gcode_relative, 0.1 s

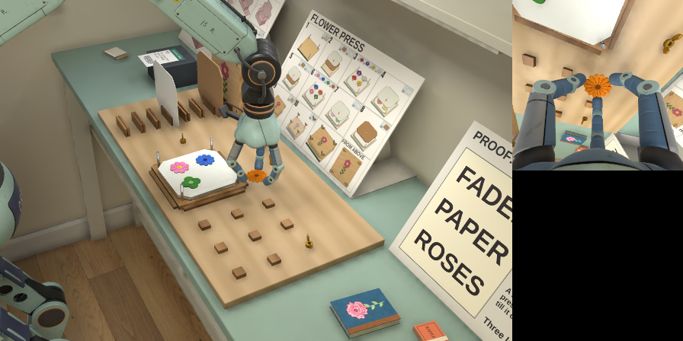R 546 -162 889, 0 1 -100, 100 -1 0, 40, tips 0 -28 147, 25 14 146, -24 14 147. Base. Camera 161 -1090 1632, 31 75 -59, 93 -36 3

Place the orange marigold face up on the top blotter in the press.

G91 G1 X-13.5 Y18.6 Z1.0 A-0.1 B0.2 C-3.6 S25.5
